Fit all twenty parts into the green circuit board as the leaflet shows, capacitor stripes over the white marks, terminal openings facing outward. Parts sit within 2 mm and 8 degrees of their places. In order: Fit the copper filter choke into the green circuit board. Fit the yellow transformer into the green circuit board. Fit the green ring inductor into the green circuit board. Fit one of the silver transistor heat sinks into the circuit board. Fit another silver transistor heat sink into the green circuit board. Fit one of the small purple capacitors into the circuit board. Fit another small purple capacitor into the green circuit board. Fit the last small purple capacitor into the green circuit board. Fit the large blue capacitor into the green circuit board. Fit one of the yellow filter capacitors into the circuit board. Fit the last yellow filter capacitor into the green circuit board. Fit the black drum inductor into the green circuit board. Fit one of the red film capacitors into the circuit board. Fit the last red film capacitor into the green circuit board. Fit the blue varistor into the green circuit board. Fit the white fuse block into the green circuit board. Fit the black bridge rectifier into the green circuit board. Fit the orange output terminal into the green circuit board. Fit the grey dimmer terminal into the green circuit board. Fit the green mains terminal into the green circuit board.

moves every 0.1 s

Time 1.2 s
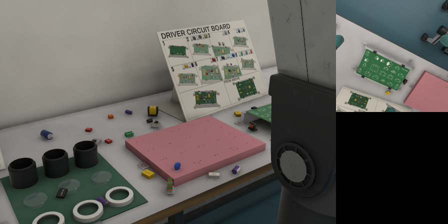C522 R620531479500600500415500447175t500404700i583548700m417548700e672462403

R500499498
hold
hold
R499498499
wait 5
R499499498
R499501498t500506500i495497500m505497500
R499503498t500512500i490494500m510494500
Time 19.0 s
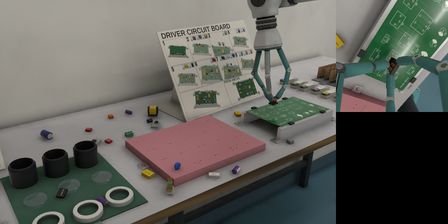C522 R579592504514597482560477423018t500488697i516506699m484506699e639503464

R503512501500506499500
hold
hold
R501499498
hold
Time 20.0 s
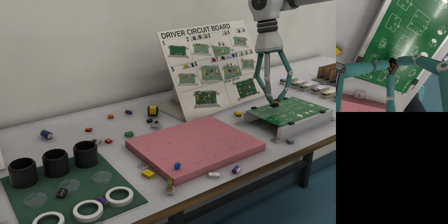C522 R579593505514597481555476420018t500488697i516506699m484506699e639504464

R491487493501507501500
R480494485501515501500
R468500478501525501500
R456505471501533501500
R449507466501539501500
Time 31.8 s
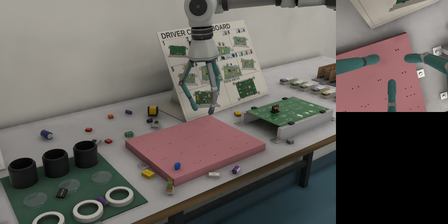C522 R527595492509600500597491479049t500469699i527515700m473515700e608510476

R431504484507472502500e443507507
R432503492507472501500
R435503504507472501500
R445502523507475501500
R456502540507478500500
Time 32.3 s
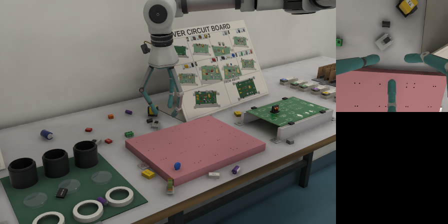C522 R496597494504599514597493522049t500469699i527515700m473515700e583513478

R470500555506482500500
R480500562505486500500
R487499558504489500500
R491500548503492500500
R494503532503494500500
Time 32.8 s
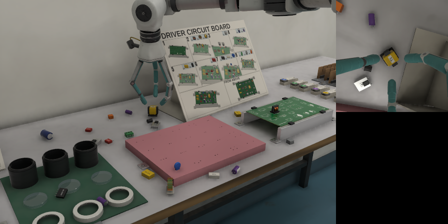C522 R487598518502598519591490540049t500469699i527515700m473515700e571514476

R497507519
hold
R501503502501499500500
hold
hold
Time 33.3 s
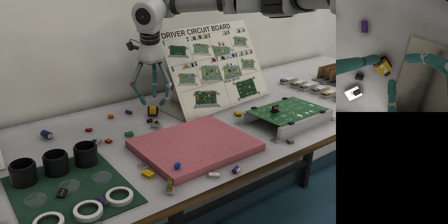C522 R487600522502598521590489542049t500469699i527515700m473515700e569515476

hold
R500504497
R500509496
R500512496
R500511498t500503500i497499500m503498500
Rt500505500i495497500m505497500
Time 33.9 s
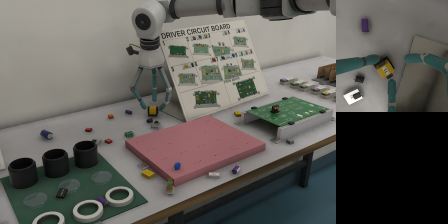C522 R487604522502598521590489542048t500470699i527515700m474515700e568516475

R500502499
Rt500505500i495497500m505497500
Rt500501500i498499499m502499499
Rt500505499i494497498m507496498
Rt500506498i493496497m508494497
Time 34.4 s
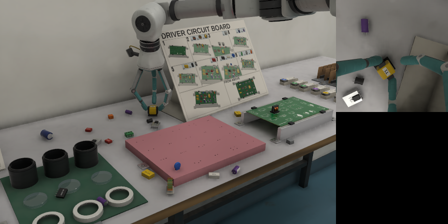C522 R486605522502598521590489542036t500475700i520511699m479513700e568517475

Rt500507498i493496498
R501498498m507493498
Rm506492498
Rm506491498
hold
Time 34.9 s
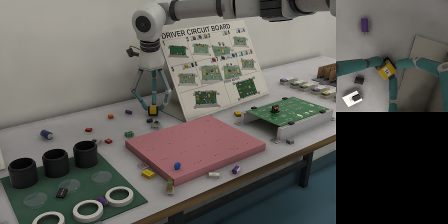C522 R487605522502598521590489542029t500476699i513507697m480514699e568517475

hold
R500491498
R500483498
R500475496
R500473492
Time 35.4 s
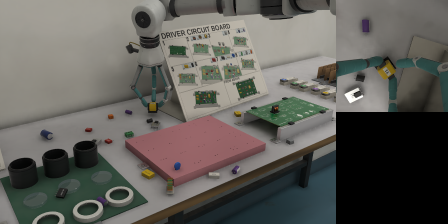C522 R486601521502598521590489542029t500476699i513507697m480513699e569515476

R497479482
R495488471
R491494455m505491498
R491497443500501500500
R497497438499505501500
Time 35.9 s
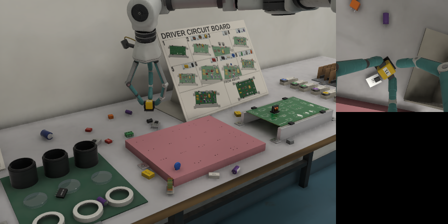C522 R484596511502598521590489542029t500476699i513507697m480513700e570513476

R509496442498512502500
R531495461496523503500
R550493483495533504500e545496505
R564492503494540504500e557494504
R571492514494544504500
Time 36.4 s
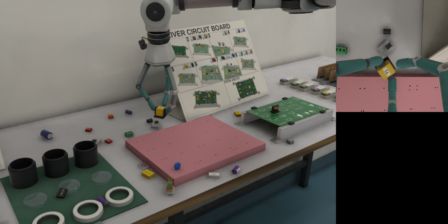C522 R495595493503598517599495514029t500476699i513507697m479513700e584512478

R574492519494545503500
R574492519494545502500
R574491518495545501500
R574491516496544500500
R574491514496543499500
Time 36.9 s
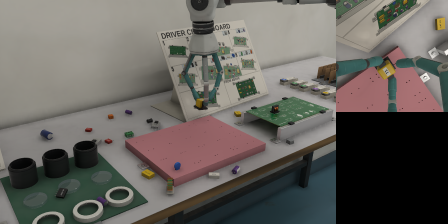C522 R530592501507600504583497444029t500476699i513507697m479513700e611509475

R573491513496543498500
R572491511497542498500
R572491510497541497500
R572491509498540496500
R571491508498539495500
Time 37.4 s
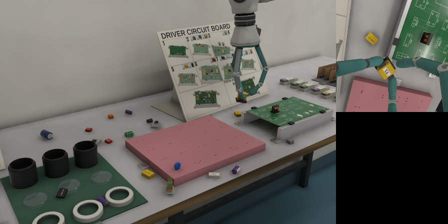C522 R562588506509599494533492406029t500476699i513507697m479513700e633504467

R570491508498539494500e535493480
R569491508498538494500e531495480
R565492507498536494500
R560494507498533493500
R550502505499528494500
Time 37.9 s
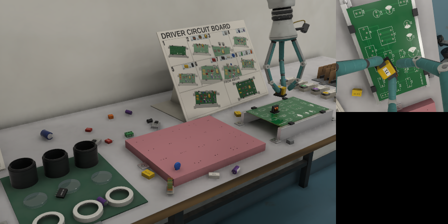C522 R589586510512598486482488402029t500476699i513507697m479513700e647501459

R539511504499523495500
R526519502500514496500
R513521501500507498500
R505515500
R501507499501501500500
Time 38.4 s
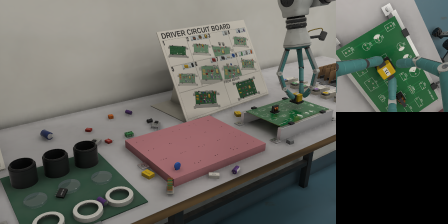C522 R602593511513597481457489411029t500476699i513507697m479513700e649500457

hold
hold
hold
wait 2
R499498498
hold
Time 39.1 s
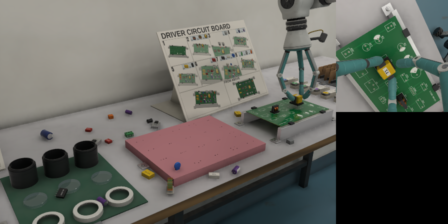C522 R602593511513598482456490411029t500476699i513507697m479513700e649500457

hold
R500498499
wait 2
R500501499500502501500
R500503499501503502500
R501503499501503502500
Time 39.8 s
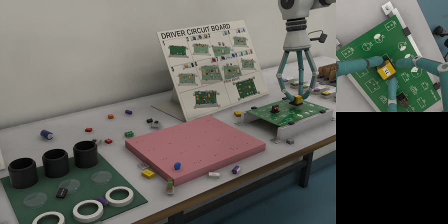C522 R602594511512598482455489411029t500476699i513507697m479513700e649500457

hold
hold
hold
R500500498
R500502498
R500502498
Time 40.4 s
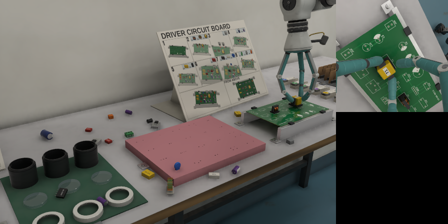C522 R602595512511598483454489412029t500476699i513507697m479513700e649500457

hold
hold
R500498498500500501500
hold
hold
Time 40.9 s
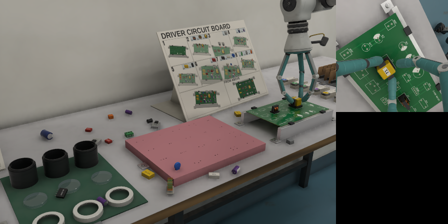C522 R602596511510598482454489412029t500476699i513507697m479513700e650500456

hold
R500500499
R500501499t500504499m504493498
R500501498t500501500m502498499
Rt500499500m499500500
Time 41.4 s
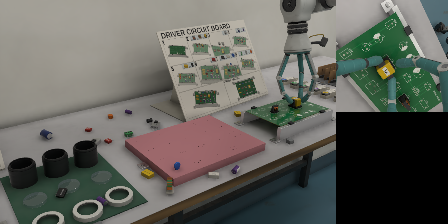C522 R602596511510598482454489412030t500475699i513507697m479513700e649500457

R501499498t500499500i501501500m499501500
R501499498t500498500i502501500m498501500
Rt500498500i503502500m498501500
Rt500495500i507504501m496502500
Rt500497500i510505502
Ri509505502
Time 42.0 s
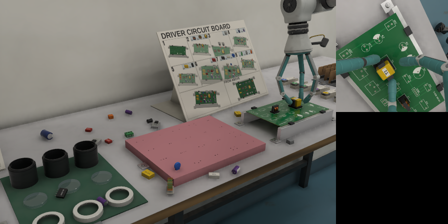C522 R602596511510598482454489412043t500470699i520511698m474515700e650500456

hold
Ri503502501
hold
hold
R500489498
R500481498
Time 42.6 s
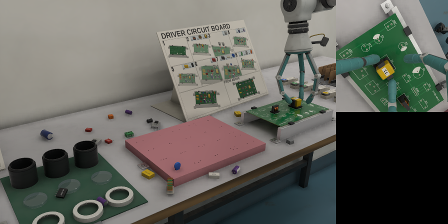C522 R602595511510598482454489412048t500470699i526515700m474516700e650500456

R497476495501499500500e502503499
R492479490t500502500i497499500m503498500
R482486480502497501500t500508500i492496500m508495500
R472495470503496501500t500511500i490494500m510493500
R460500458504495502500t500503500i495497499m505497499
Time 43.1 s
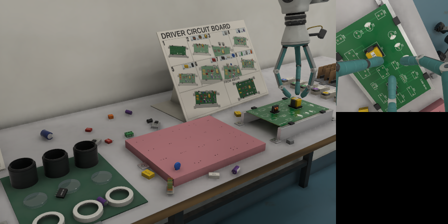C522 R595589505510599486457491410029t500479699i518510700m482510700e652500454

R452503451504494502500t500517494i477487491m523487491
R448503446504493503500t500503500i498499500m502499500e495502504
R446504445505492503500t500512497i486492495m515491495e492504507
R446503445505492503500t500494504i510506505m490505505e487507511
R446503445505493502500t500496502
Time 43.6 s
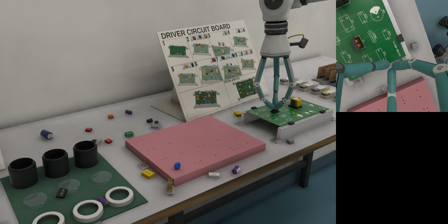C522 R572591482508600495468497405010t500486698i509505697m491505698e650500456

R446503445505493502500
R446504445505493502500
R446504445505492502500m499501500
R446504445505492502500
R445503445505493502500
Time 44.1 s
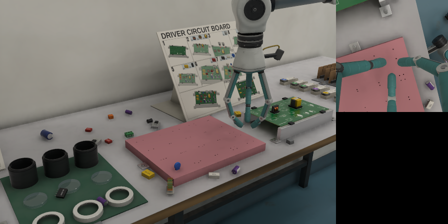C522 R549593460505600504478505402023t500482699i515509700m484509700e634505467

R445503445505493502500
R445503446505493502500e427516524
R445503446505492501500
R445503446506492501500
R445503445506493501500
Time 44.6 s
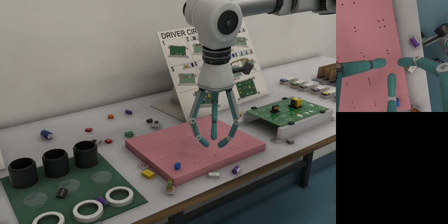C522 R524595437503599512489513401023t500482699i515509700m484509700e599513477

R445503446506493501500
R446503447505493501500e410514489
R452503452505493501500e420509484
R461502460504495501500
R474505472503496501500
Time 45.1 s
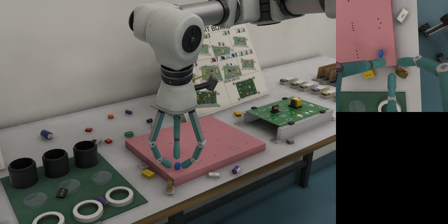C522 R503597417501598520498520402023t500482699i515509700m484509700e560519473

R486509484
R494508493
R498504497
hold
hold
hold
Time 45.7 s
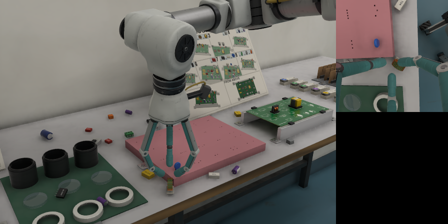C522 R500600415500598521500521402023t500482699i515509700m484509700e554521470

R501504498
R501510498500501500500
R501513498
R500512498t500503500i497498500m503498500
R500507498t500505500i495497500m505497500
